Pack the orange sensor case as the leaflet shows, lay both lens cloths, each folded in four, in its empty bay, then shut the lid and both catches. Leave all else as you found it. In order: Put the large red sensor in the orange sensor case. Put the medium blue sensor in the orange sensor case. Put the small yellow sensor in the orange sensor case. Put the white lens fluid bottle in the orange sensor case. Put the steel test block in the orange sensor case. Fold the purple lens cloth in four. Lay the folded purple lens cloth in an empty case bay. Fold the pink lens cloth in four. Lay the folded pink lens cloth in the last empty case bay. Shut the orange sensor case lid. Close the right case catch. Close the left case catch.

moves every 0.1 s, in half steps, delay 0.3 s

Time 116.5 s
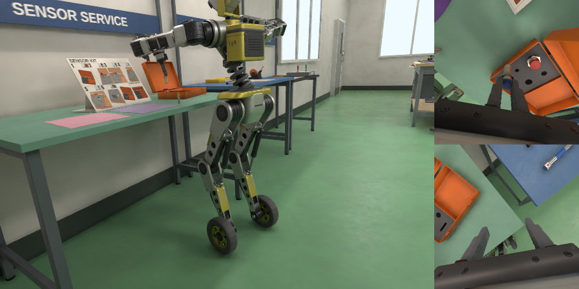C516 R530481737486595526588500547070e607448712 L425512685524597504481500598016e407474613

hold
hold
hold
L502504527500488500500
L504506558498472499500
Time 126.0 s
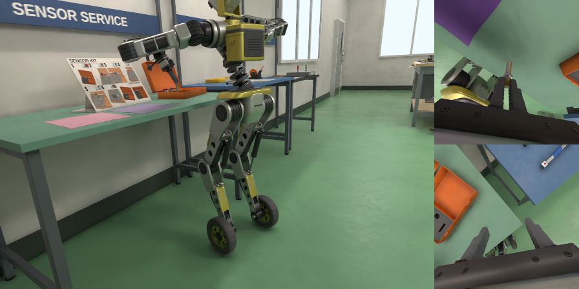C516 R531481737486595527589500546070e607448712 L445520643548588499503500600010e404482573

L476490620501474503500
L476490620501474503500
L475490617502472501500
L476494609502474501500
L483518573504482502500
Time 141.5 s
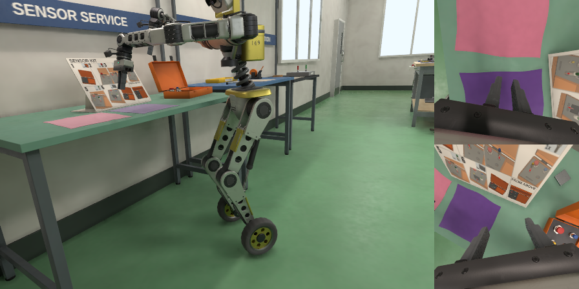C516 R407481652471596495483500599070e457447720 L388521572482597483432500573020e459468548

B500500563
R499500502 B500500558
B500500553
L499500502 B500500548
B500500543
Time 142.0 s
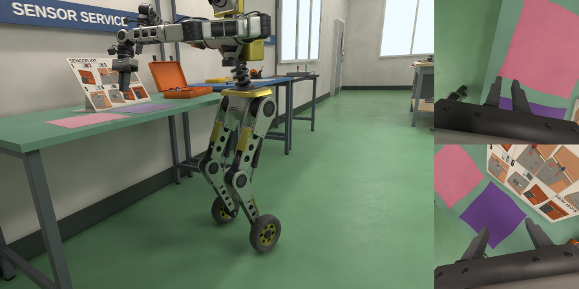C516 R400481621473596488459500591070e431447698 L402521538487597479416500554020e477468532

R501500503 B500500537
B500500531
B500500525
L499500502 B500500519
B500500512
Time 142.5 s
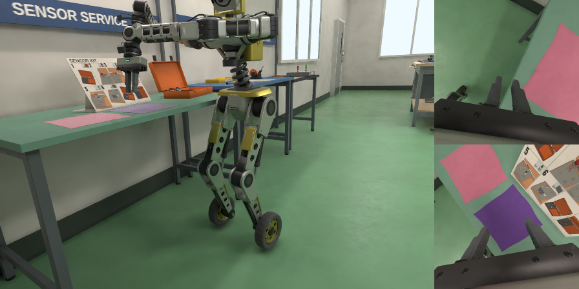C516 R400481600475595484444500583070e417448680 L415521519491597477408500539020e491468525

R499500502 B500500506
B506500502
B519500500
B535500500
L495504496501500498500 B547500500
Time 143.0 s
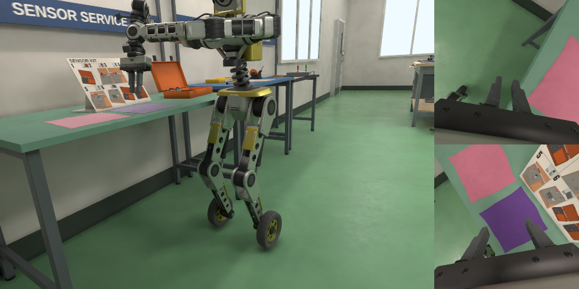C516 R401481594476595482440500580070e413448673 L420521514492597477406500534020e497468523

B552500500
B549500500
B540500501
B525500501
L503498503 B509500498
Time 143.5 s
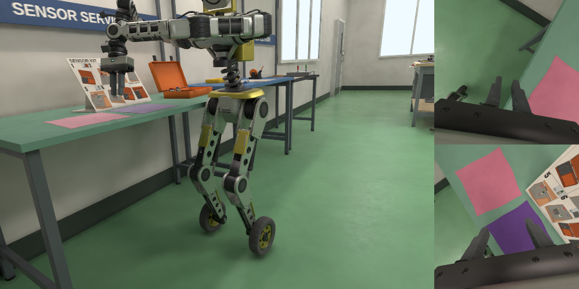C516 R386481578476595482440500580070e401448659 L405522498493597477406501534020e484467510

B500500488
B498500477
R499500502 B499500475
L498502499 B500500485
L501500498
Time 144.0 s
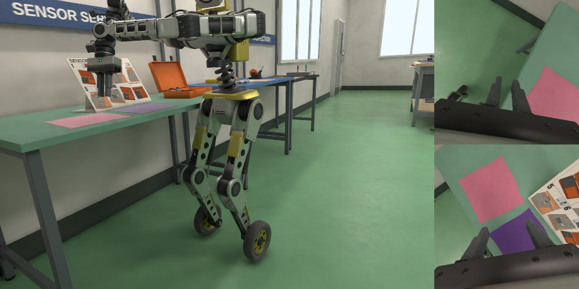C516 R380481574476595483442500581070e393448652 L398521494492597477407501536020e475467501

B500500499
B500500497
R500500500 B500500495
B501500494
B500500492
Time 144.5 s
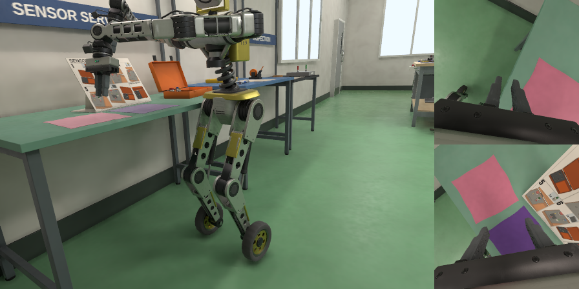C516 R380481579475595484445500584070e397448658 L394522498491597477408501540020e471467503

B500500490
B500500489
B500500488
B500500487
B500500486
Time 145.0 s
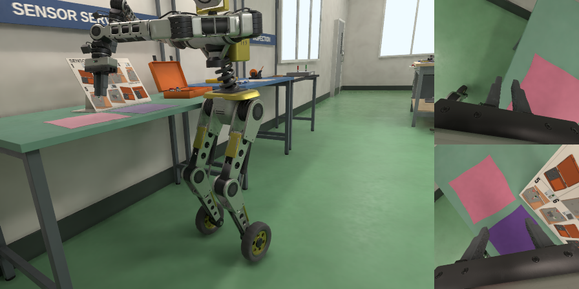C516 R380481583474595485448500585070e399448660 L392521502490597478410501543020e469468504

B500500485
B500500484
B500500484
B500500483
B500500483
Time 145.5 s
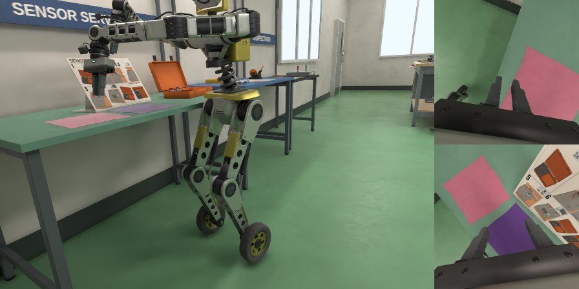C516 R380481590474595486452500588070e403448666 L387521508489597478412501547020e465467506

B500500482
B500500482
B500500482
B500500483
B500500483
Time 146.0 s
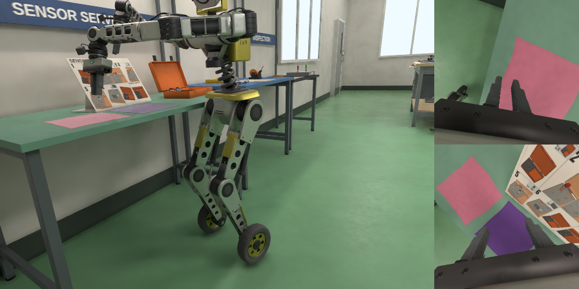C516 R380481598473595488458500591070e408448672 L382521515488597479415501553020e459467509

B500500483
B500500483
B500500484
B500500485
B500500486
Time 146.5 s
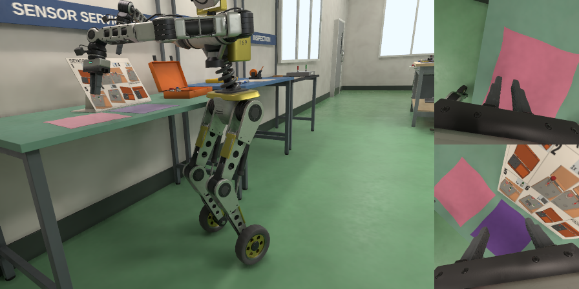C516 R381481606472595489464500593070e414448678 L378521524486597480419501558020e454467512

B500500487
B500500488
B500500489
B500500491
B500500492
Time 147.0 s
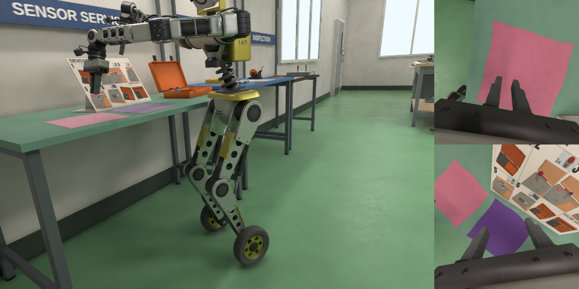C516 R382481613472595491469500595070e419448683 L375521531485597480422501563020e450467515

B500500493
B500500495
B500500497
B500500498
hold
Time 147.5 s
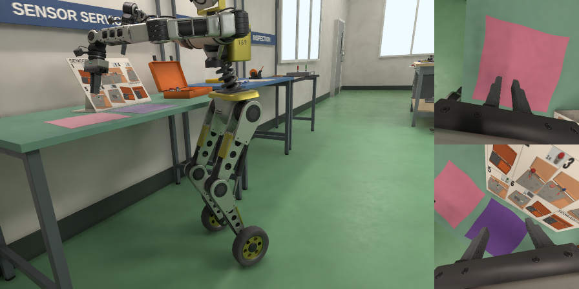C516 R383481616471595492472500596070e422448686 L373521535485597481424501565020e448467517

hold
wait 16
R477492514501516498500
R451484530500534496496
R429476542499552493500
R414472551497566492497
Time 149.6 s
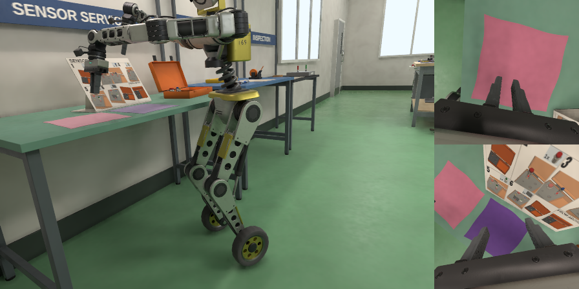C516 R383481617471595492473500596070e423448687 L373521535485597481424501565020e447467518

R411472554491570490500
R415474554487568490497
R420478551482568491500e488478478
R426484547478568491496
R433486546473566493500
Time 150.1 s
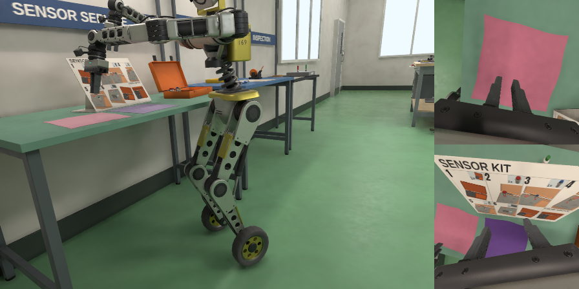C516 R364474629477597502521503598063e419444682 L373521535485597481424501565020e447467518

R438492546469564491497
R444496546466564493500
R449500544464564494500
R457506547461562495500
R462510549460562497500
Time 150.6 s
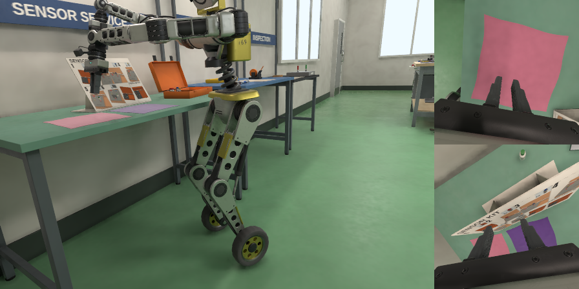C516 R345470642485598491575517564053e415440676 L373521535485597481424501565020e447467518

R466514551460562497500
R471520555458560496497
R476524559458556496500
R482528564458554498500
R487534568460552498500
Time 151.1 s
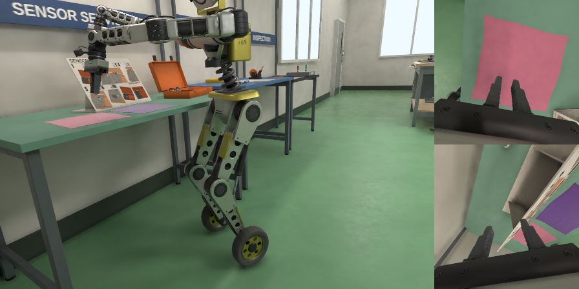C516 R334472655478591466597525504053e415445678 L373521536485597481424501565020e447467518

R491538574461550499500
R497544581464548498500
R502548585468544500500
R503542571477534499500
R505530552486522498500
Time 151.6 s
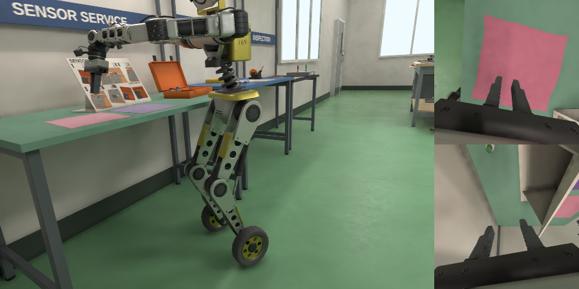C516 R330480673458576450585513449050e422455688 L373521536485597481424501565020e447467518

R502516527494510500500
hold
hold
hold
hold
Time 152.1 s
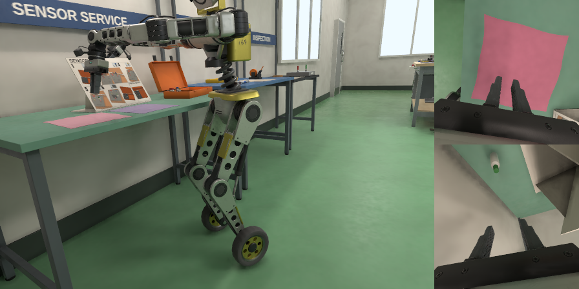C516 R331489689445566449568500427050e429461693 L373521535485597481424501565020e447467518

R492514492496498505500
R485530485492498510500
R480546481488498512500
R480556481486498514500
R484564487488502512500
R490568494492504510497
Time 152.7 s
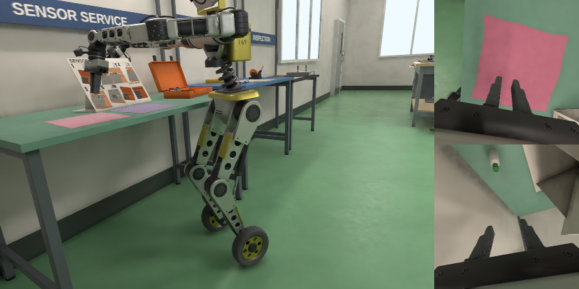C516 R329493687443563447568500427050e428462693 L373521535485597481424501565020e447467518

R493568495492506508500
R493564497493508506496
R495560496495508507500
R494556498494508508500
R496544498495508507500
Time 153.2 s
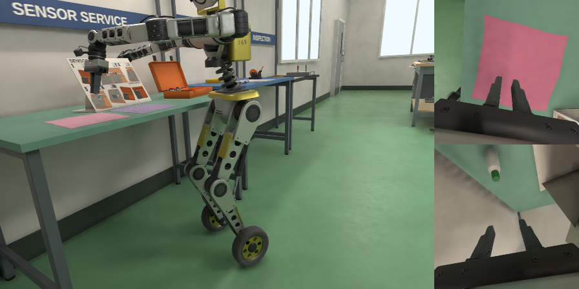C516 R325510684436551442567500426047e426465691 L373521536485597481424501565020e447467518

R496530498496506505500
R498514499
hold
hold
hold
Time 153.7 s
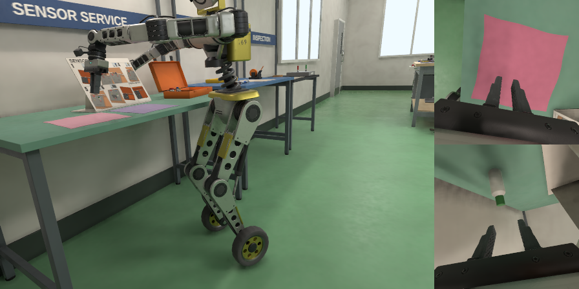C516 R324523684430545445562500422044e424469690 L373521536485597481424501565020e447467518

R499508502500500500497
R501518503500500500493
R500528500
R500532500500500500495
R502532501
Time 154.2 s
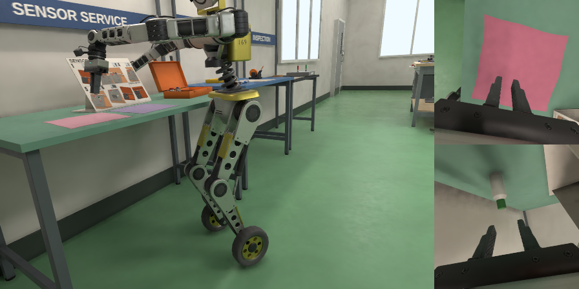C516 R324525684429544445562500421037e423469689 L373521535485597481424501565020e447467518

R502528501
R500520500
R498514499
hold
hold
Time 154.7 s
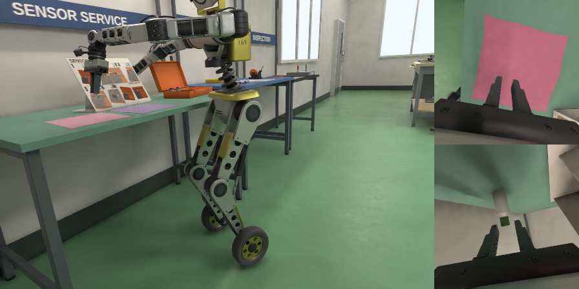C516 R324532684430544445562500422032e420474686 L373521536485597481424501565020e447467518

hold
R502500501500500500492
hold
hold
hold
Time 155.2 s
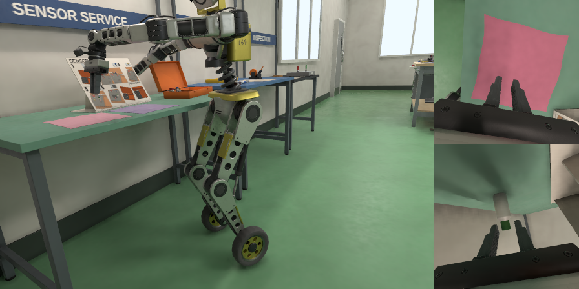C516 R324534684429544445562500421029e419476685 L373521535485597481424501565020e447467518

R500500500501500498476
hold
hold
hold
hold
hold
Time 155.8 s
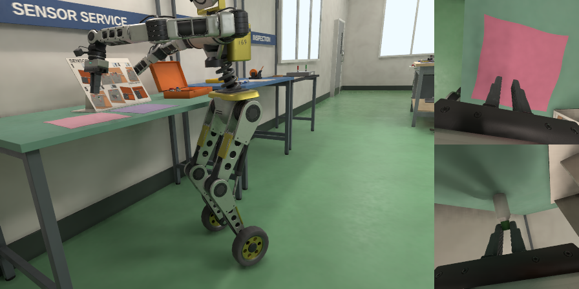C516 R324534684430545445562500422015e419475685 L373521535485597481424501565020e447467518

R500488500
R500472500
R500450500
R500434500499496502500
R501420498499492502500
R499414497500492500500
R501408498498492499500
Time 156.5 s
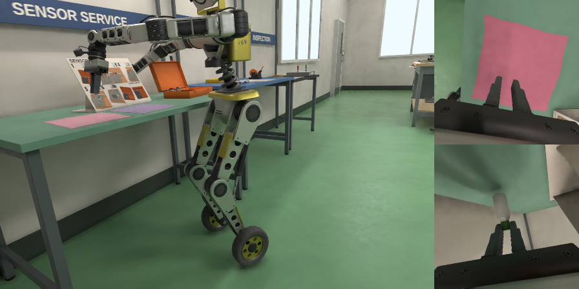C516 R324528684430545445562500421014e422471688 L373522535485597481424501565020e447467518

R501406498498494499500
R501404498500494500500
R501400498
R503396497500496500500
R508394490500494500500 L505498498500498500500
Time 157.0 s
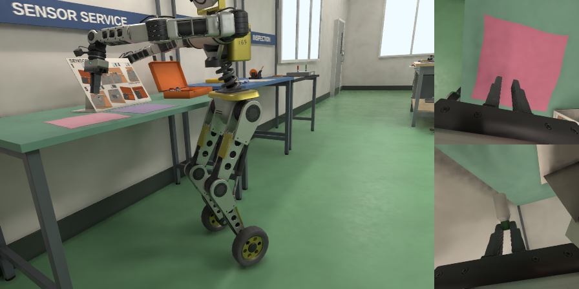C516 R324505684433544440567500426014e427465692 L373522535485597481424501565020e447467518

R527410466500492500500 L525486491502486496500
R549428438500492500500 L544474482505474493500
R566436424499492502500e562524534 L544466477505468498500
R576436417498492504500e555526525 L530464475506466502500
R578438415499490502500e544524518 L517466481506466502500
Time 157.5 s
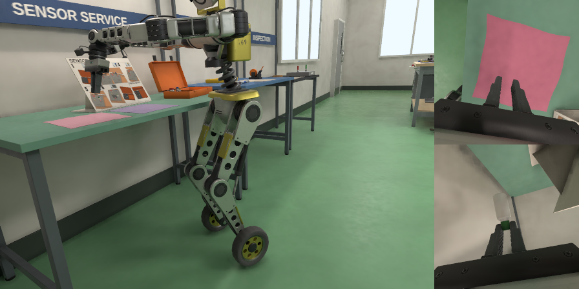C516 R327478680437545437571500429014e430462694 L375520535486597481422501562020e448467515

R579440418500486500500 L511474489506466500500
R567454437499486497500 L512488498506470496500
R550470458500488496500 L509494504505478493500
R526486478
R508496492 L501500503501498498500
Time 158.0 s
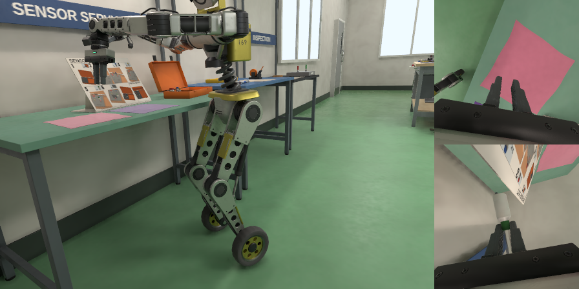C516 R346461659441543432576502435014e444468701 L382512530492598483407498536020e451464506

hold
hold
B499500500
B493500497
B484500493
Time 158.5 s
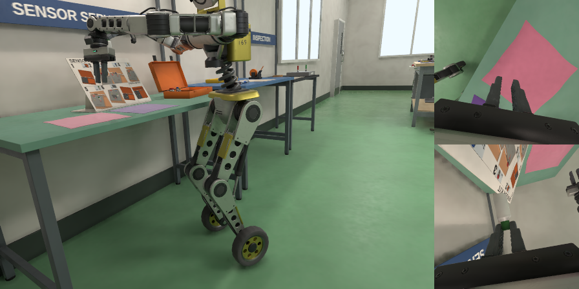C516 R353456653445544429579500439014e445468701 L384511530497599484403501526020e450464507

B481500491
B488500494
B497500492
B501500481
L499502502 B502500465
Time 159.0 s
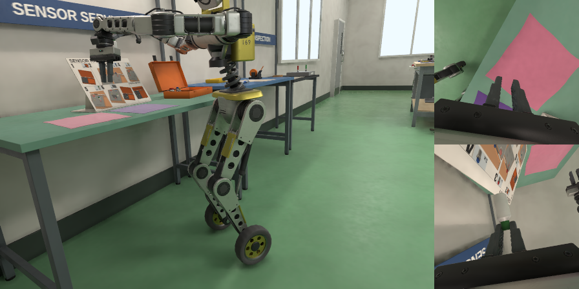C516 R360456659444544430578500437014e451468705 L388511536496599484404501528020e453464511

R504498506 B501500451
R502500505 B500500441
R501500503 B499500433
L499498502 B500500428
B500500427
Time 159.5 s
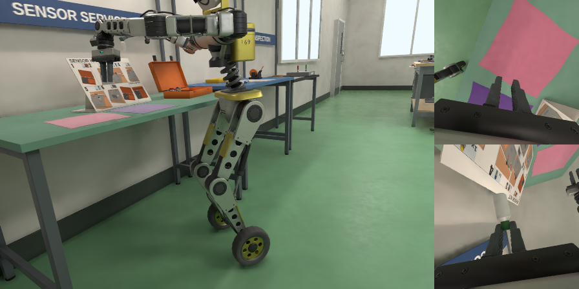C516 R368457676436544437570500429014e463468710 L382511550495599485408501539020e447464517

R500500500 B500500430
B500500436
L501500498 B500500445
B500500458
R497500497 B500500472
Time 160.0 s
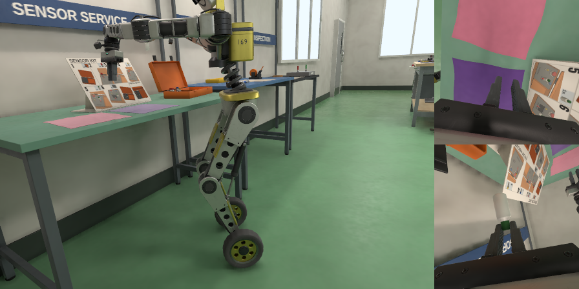C516 R396457711422544456549500413014e497468719 L376511586491599487421501562020e430463537

L499500497 B500500487
R495500496 L500500496
hold
hold
hold
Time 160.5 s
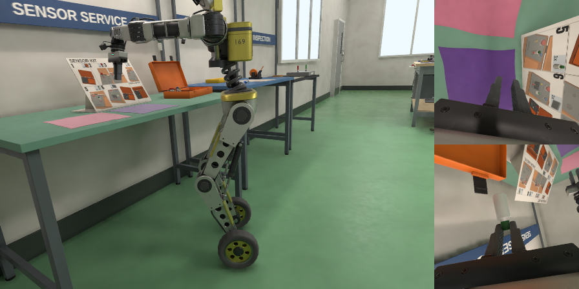C516 R411456723417544465539500408014e515468719 L377511601489599488429501570020e423463549

R516524498500496500500
R535554495500492500500
R553580492500490500500
R565598490500486500500e566540476
R571608490500484500500e564546470
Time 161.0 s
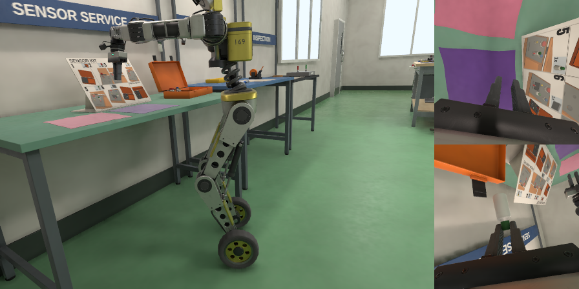C516 R412460722418545464541500409014e515468719 L377511601489599488429501570020e423464548

R571610490500484500500
R571610490500484500500
R568610492500484500500e546534467
R568610493501484498500e537536468
R565608494499486497500e527534472
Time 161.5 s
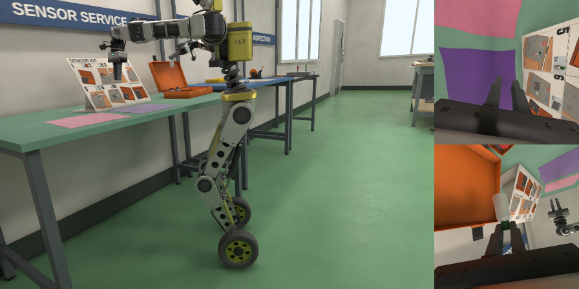C516 R430487719423544454552501414014e532479712 L377511601489599488429501570020e423464548

R545596495499490497500e517526479
R525580497500494500500e505520489
R509558499e498514495
R502538501e497510497
R500518500
